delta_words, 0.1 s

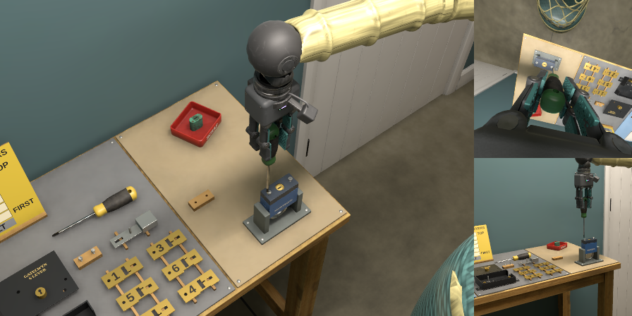R 57 957 747, 0 100 0, -80 0 -60, 31. Camera 1262, 0 80 59, 100 0 0

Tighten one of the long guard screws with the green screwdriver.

R right 3 down 4 away 3 tipaway 0 close 14
